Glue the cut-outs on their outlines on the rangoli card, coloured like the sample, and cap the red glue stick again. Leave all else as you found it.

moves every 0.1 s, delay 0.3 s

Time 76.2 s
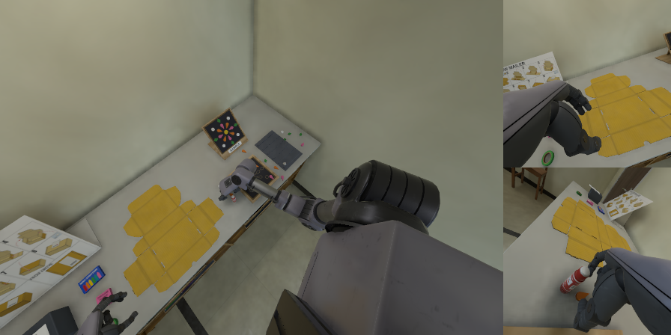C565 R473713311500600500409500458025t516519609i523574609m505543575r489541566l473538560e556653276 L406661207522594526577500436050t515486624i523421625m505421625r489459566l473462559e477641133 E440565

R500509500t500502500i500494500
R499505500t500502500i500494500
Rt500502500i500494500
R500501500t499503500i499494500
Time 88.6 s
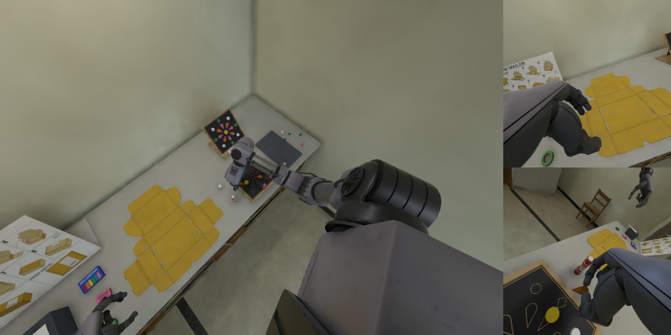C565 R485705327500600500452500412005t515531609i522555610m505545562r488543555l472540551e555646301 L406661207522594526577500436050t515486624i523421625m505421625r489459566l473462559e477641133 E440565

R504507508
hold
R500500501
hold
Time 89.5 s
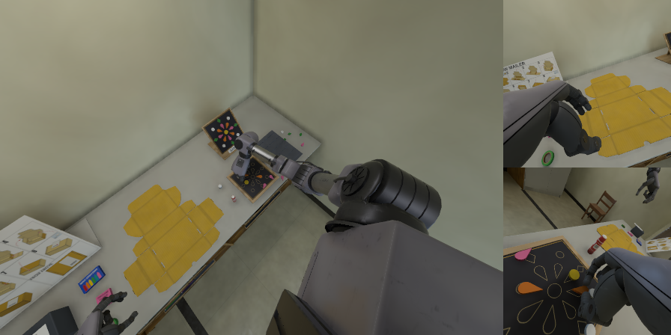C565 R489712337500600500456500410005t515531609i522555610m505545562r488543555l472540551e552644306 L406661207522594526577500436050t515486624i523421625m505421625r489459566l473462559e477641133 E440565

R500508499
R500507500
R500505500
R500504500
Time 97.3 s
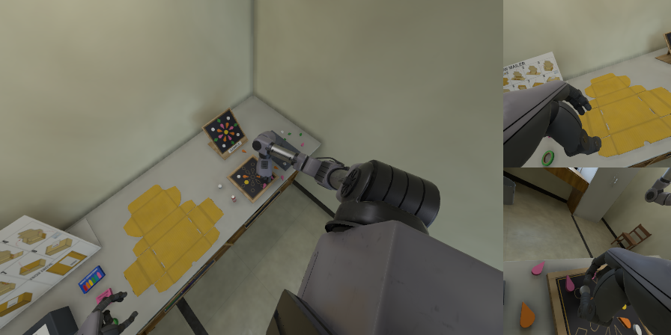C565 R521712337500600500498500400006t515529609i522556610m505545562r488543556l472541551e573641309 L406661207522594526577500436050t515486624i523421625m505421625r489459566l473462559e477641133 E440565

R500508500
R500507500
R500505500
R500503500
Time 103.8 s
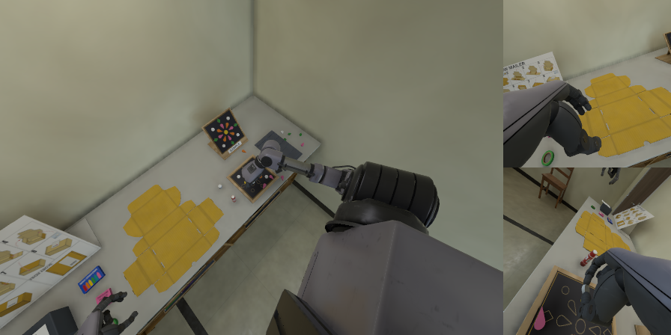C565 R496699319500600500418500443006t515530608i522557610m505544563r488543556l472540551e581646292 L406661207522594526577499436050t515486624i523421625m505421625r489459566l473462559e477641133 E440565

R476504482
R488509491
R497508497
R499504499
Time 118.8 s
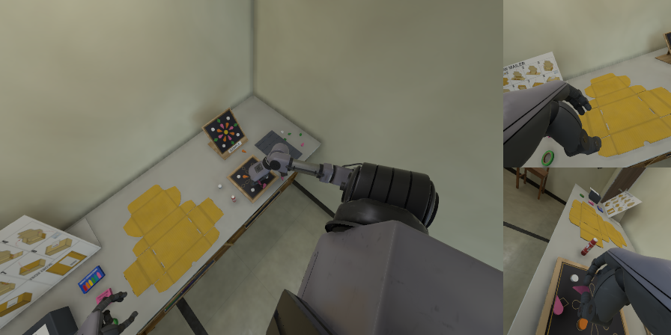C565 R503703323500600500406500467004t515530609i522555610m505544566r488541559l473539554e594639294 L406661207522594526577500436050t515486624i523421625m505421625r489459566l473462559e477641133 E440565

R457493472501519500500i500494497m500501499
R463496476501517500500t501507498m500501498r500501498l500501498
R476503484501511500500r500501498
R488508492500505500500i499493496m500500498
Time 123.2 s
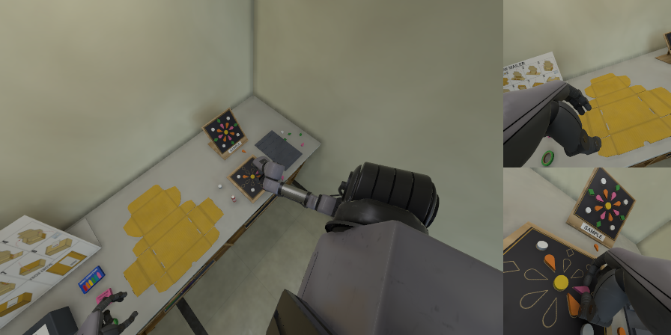C565 R510716347500600501450500587005t515530608i522555610m505544563r488543556l472541551e584647276 L406661207522594526577500436050t515486624i523421625m505421625r489459566l473462559e477641133 E440565

R501496500t500498500i500502500
R502491503500499500500t500495500i500507500m500499503r500499503l500499502
R504487507500497500500t500493500i501511500m500500506r500499505l501498505
R511488519500491500500t500491500i501513499m500500506r500499505l501497505
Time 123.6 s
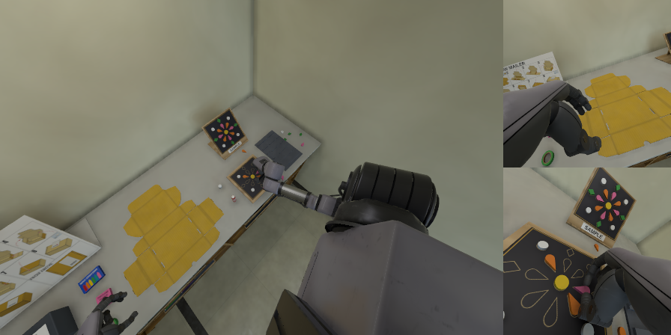C565 R510716346500600501450500587007t515529608i522556610m505544563r488543556l472541551e585647277 L406661207522594526577499436050t515486624i523421625m505421625r489459566l473462559e477641133 E440565

R517493530500486500500i501509500m500500506r500499506l500498506
R521498535500484500500t501498500m500500505r500499505
R519500533499485500500t501501500m500500504r500499504l500500503
R514502524500488500500t500503500
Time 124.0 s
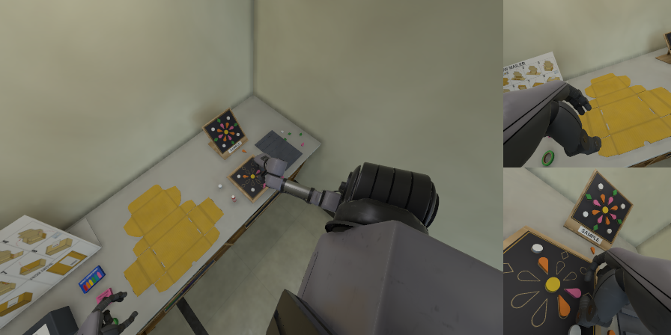C565 R513712352500600500443500582021t515520608i523568610m505544569r488542561l473538556e592642287 L406661207522594526577500436050t515486624i523421625m505421625r489459566l473462559e477641133 E440565

R509503515500493500500t500502500r500499501
R504503506500497500500m500500501
Rr500500501
R500501500
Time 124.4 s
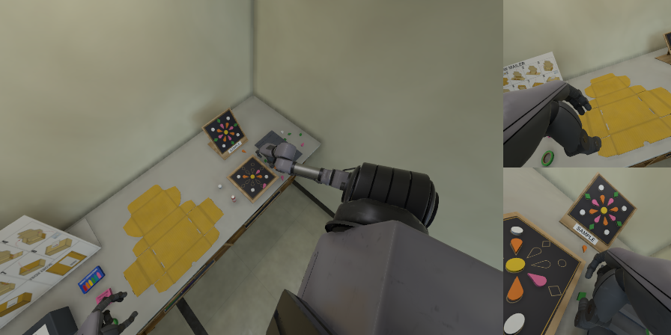C565 R520712364500600500428500569022t515521608i523571610m505544573r489540565l473538559e597635299 L406661207522594527577500436050t515486624i523421625m505421625r489459566l473462559e477641133 E440565

hold
R500500500
hold
hold
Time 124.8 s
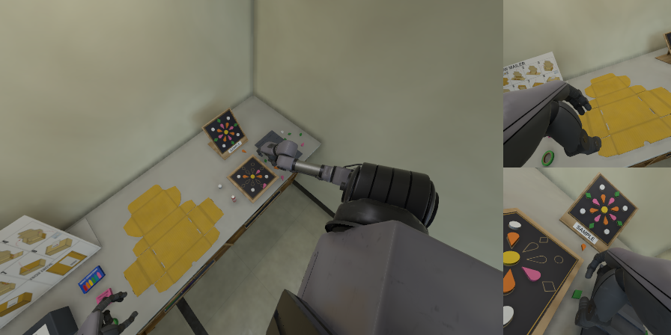C565 R521712365500600500427500568021t515522608i523571610m505544574r489540566l473538559e597635300 L406661207522594526577500436050t515486624i523421625m505421625r489459566l473462559e477641133 E440565

hold
R500506500500503500500t500503500i500496500
R499512500500506500500t500505500i499495500
R499515499500505500500i499495500
R499513500i499495500
R501509500500501500500i499495500
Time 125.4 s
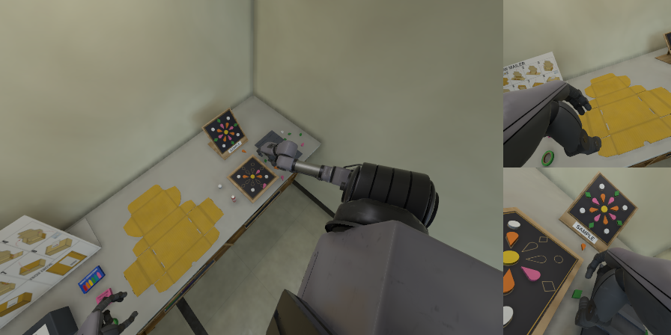C565 R521714365500600500429500570019t515523608i523569610m505544574r489540566l473538559e595637298 L406661207522594526577500436050t515486624i523421625m505421625r489459566l473462559e477641133 E440565

R501505500t500501500i500494500
R500502500t500502500i500494500
Rt500504500i500494500
Rt500504500i500494500
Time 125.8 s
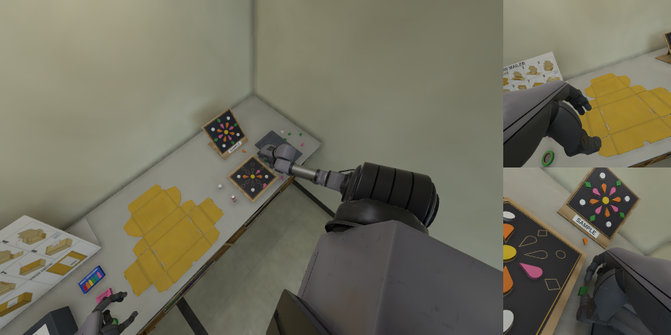C565 R521719365500600500431500573011t516527608i522562610m505544574r489540566l473538559e593639296 L406661207522594526577500436050t515486624i523421625m505421625r489459566l473462559e477641133 E440565

Rt500504500i500494500
Rt500504500i500494499
Rt500502499i500498498
Rt501505497i500496496m500500498r500500498l500500499
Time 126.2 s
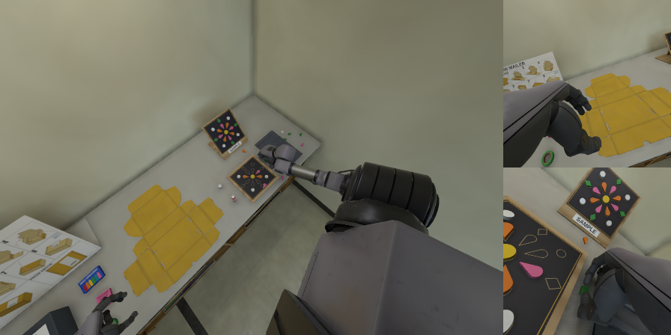C565 R521719365500600500431500573004t516530609i522555610m505544574r489540566l473538559e592639296 L406661207522594526577500436050t515486624i523421625m505421625r489459566l473462559e477641133 E440565

Rt501507496i500493495m500500497r500500497l500500497
Rm500500497
Rt501508497i499492496m500500497r500500497
R500499499m500500497r500500497l500500498
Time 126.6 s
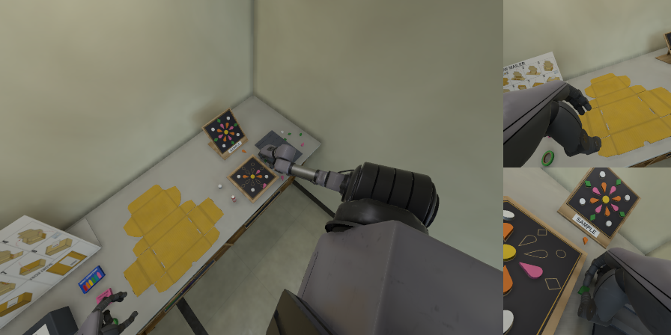C565 R521719365500600500431500573004t515531609i522555610m505544573r489540565l473538559e592639296 L406661207522594526577500436050t515486624i523421625m505421625r489459566l473462559e477641133 E440565

R499491498500499500500m500500497l500500498
R496481494500498500500m500500497r500500497l500500498
R486476482500493500500m500500497l500501498
R476478468500488500500
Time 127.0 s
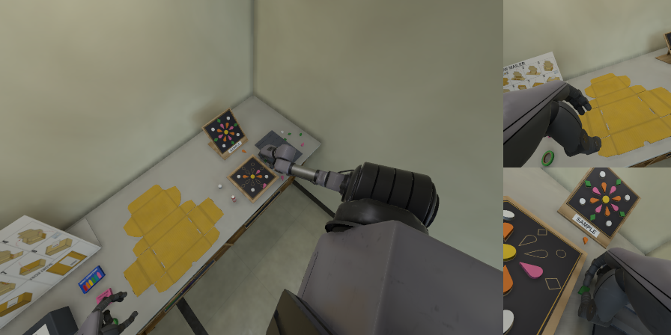C565 R521719365500600500431500573004t515531609i521554610m505544569r489540561l473538556e593639297 L406661207522594526577500436050t515486624i523421625m505421625r489459566l473462559e477641133 E440565

R468481458500485500500m500500497r500501497l500501498
R465482454500484500500
R465483453499483500500
R465485453499483500500m500501498r500501499l500501499
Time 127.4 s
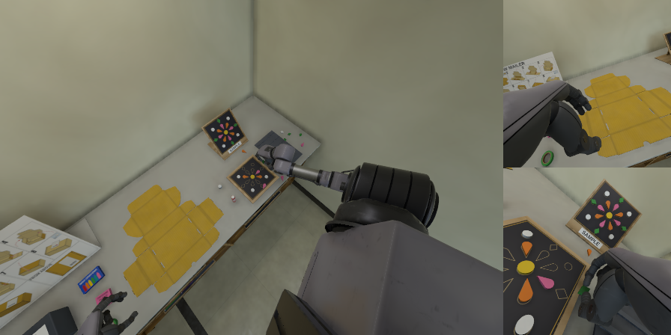C565 R513709355500600501423500564004t515530609i521554610m505544566r489540559l473539553e595639292 L406661207522594526577499436050t515486624i523421625m505421625r489459566l473462559e477641133 E440565

R464486453499483500500
R464488453499483500500
R463490452499482500500
R465492453500483500500
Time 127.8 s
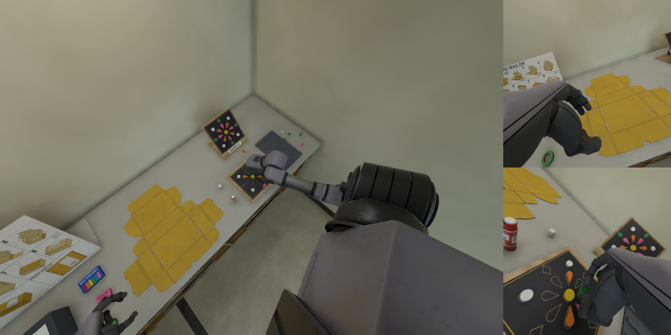C565 R499702335500600501410500543004t515530609i521554610m505545563r488542556l472539552e586646279 L406661207522594526577499436050t515486624i523421625m505421625r489459566l473462559e477641133 E440565

R467494457500484501500
R472497462499486500500
R481503474499491500500
R490508487499495500500
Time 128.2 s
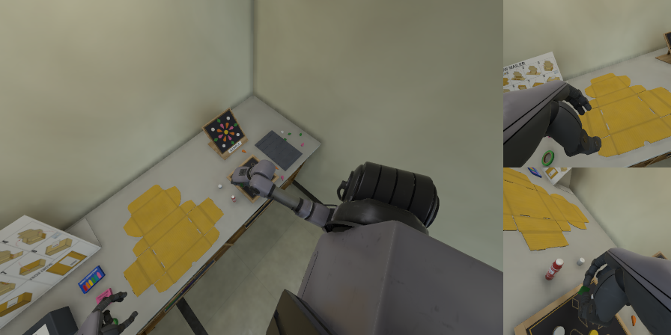C565 R484698315500600501402500520004t515531609i521554610m505545563r488542556l472540551e570651260 L406661207522594526577500436050t515486624i523421625m505421625r489459566l473462559e477641133 E440565

R498508496
R500504500
hold
hold
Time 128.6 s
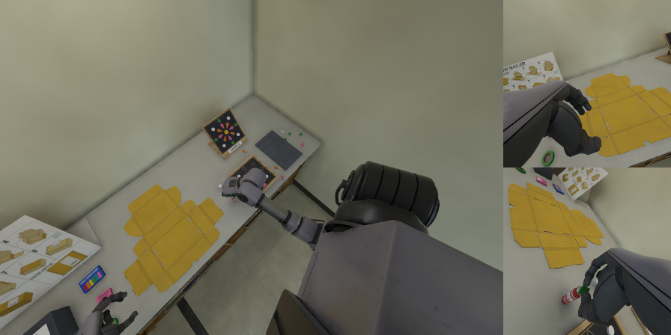C565 R477700306500600500400500507004t515531609i521554610m505545563r488542556l472540551e563652254 L406661207522594526577500436050t515486624i523421625m505421625r489459566l473462559e477641133 E440565

R501499499
R502496500500501500500
R505493505500505500500
R510493513500511500500
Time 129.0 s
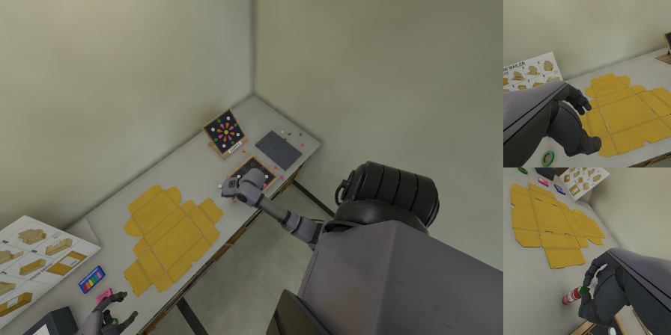C565 R477700306500600500400500507004t515531609i521554610m505545563r488542556l472540551e562652254 L406661207522594526577500436050t515486624i523421625m505421625r489459566l473462559e477641133 E440565

R519497523500521500500
R527502532500529500500
R532506536500534500500
R534508540501537500500
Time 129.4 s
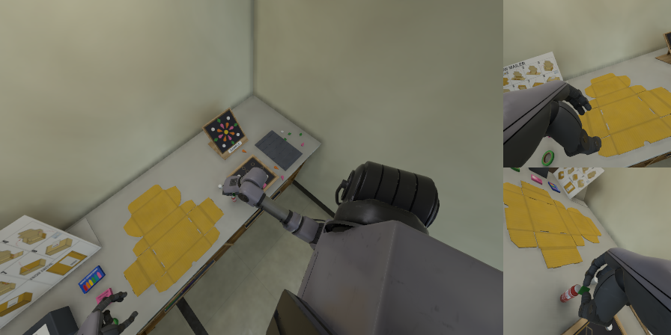C565 R480697309500600500402500519004t515531609i521554610m505545563r488542556l472540551e567651256 L406661207522594526577500436050t515486624i523421625m505421625r489459566l473462559e477641133 E440565

R533509539501537500500
R534512540501538500500
R534515540501537500500
R534517540501538499500
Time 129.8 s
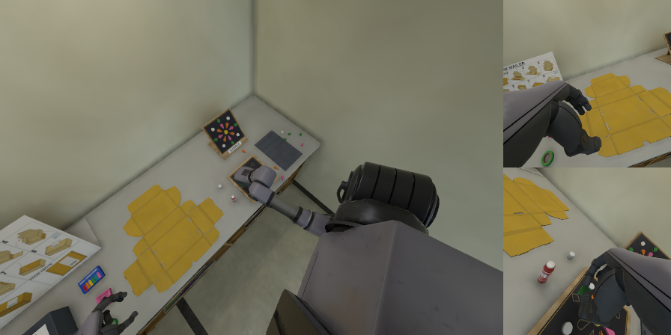C565 R493700325500600499423500564004t515531609i521554610m505545563r488542556l472540551e577650262 L406661207522594526577500436050t515486624i523421625m505421625r489459566l473462559e477641133 E440565

R532518538501536499500t503509496r500501499l500501499
R529518536501533500500
R523515528501525500500
R515510517500516499500
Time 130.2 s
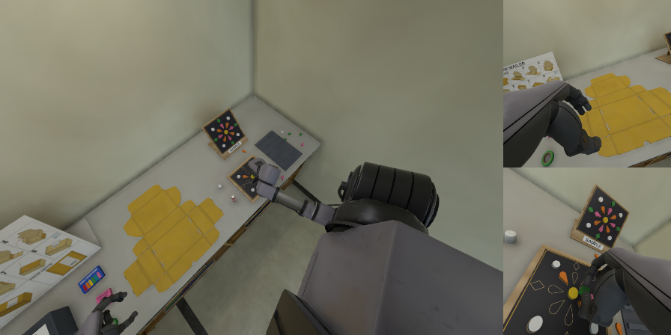C565 R507706341500600500467500594004t515531609i521554610m505545563r488542556l472540551e581649271 L406661207522594526577500436050t515486624i523421625m505421625r489459566l473462559e477641133 E440565

R507506508500509499500
hold
R500501501
hold
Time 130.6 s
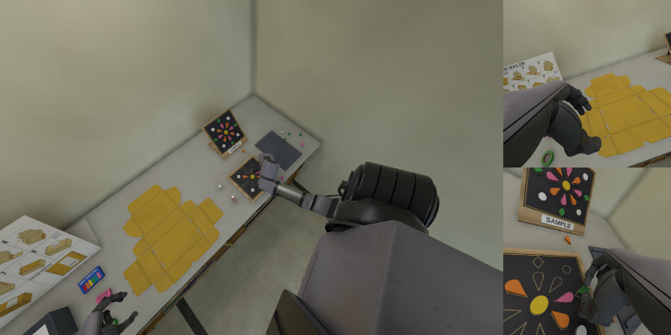C565 R515711351500600500498500600004t515531609i521554610m505545563r488543555l472541551e580649277 L406661207522594526577500436050t515486624i523421625m505421625r489459566l473462559e477641133 E440565

hold
hold
R501504500500498500500
R502508500500497500500
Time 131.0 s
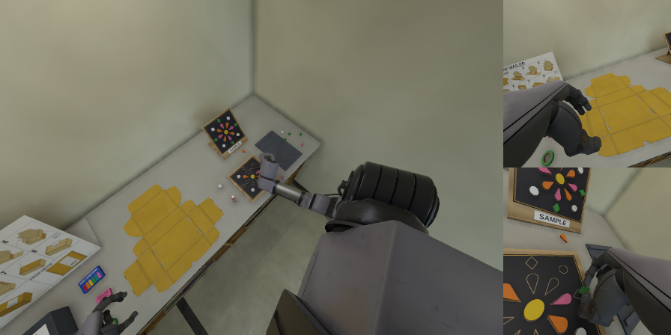C565 R516712352500600500499500600004t515531609i521554610m505545563r488543555l472541551e580649277 L406661207522594526577500436050t515486624i523421625m505421625r489459566l473462559e477641133 E440565

R502510500500497500500
R500508500
R500507500
R500505500
R500503500
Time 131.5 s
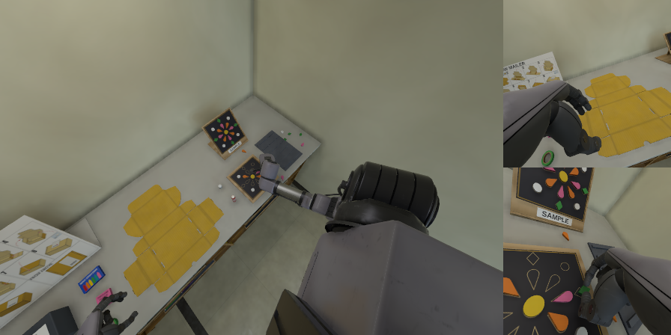C565 R516715352500600500496500600004t515531609i521554610m505545563r488543555l472541551e580649277 L406661207522594526577499436050t515486624i523421625m505421625r489459566l473462559e477641133 E440565

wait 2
Rt502504498i500496498
Rt500500501i500499500
R500501499t500499500i500501500
R500500499t500499500
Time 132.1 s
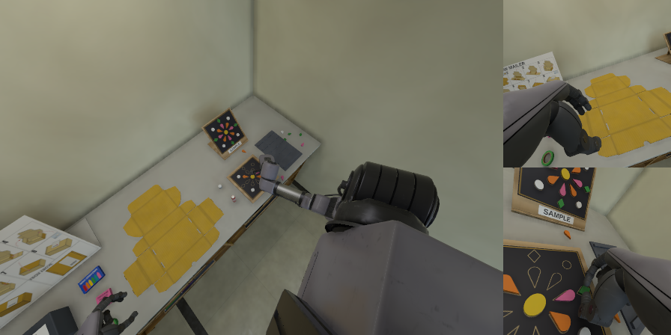C565 R516716352500600500495500600004t515530608i521554610m505545563r488543555l472541551e580649277 L406661207522594526577500436050t515486624i523421625m505421625r489459566l473462559e477641133 E440565

R501499499t500498500i500502500
R501496501500501500500i500502500
R504489506500503501500t500495500i500506500m500499502r500499502l500499501
R510484513500506503500t500493500i501511500m500499505r500499505l501498505
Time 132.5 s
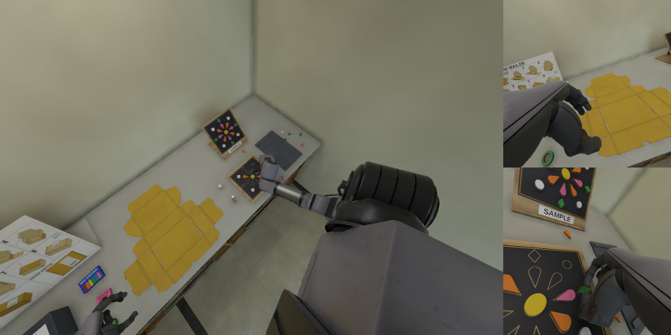C565 R516716352500600500495500600006t515529608i522555610m505545563r488543555l472541551e580649277 L406661207522594526577499436050t515486624i523421625m505421625r489459566l473462559e477641133 E440565

R522486528499513506500t500491500i501513500m500498507r500499505l501497505
R532490541499520509500t500490501i501513500m500499507r500499505l501498506
R538492549500524511500t501492502i501510500m500500506r500499505l500499504
R540494550501525512500t501496500r500499505l500500503
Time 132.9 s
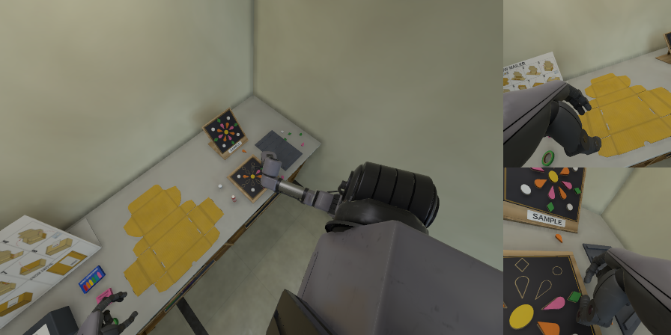C565 R521711358495600500506501600018t515522608i523565610m505544567r488542559l473538554e585646284 L406661207522594526577500436050t515486624i523421625m505421625r489459566l473462559e477641133 E440565

R540497550502525512500t500500499m500500503r500499504l500500502
R539499551504526512500t500502499
R537502548505525511500m500500501
R535505544505523510500
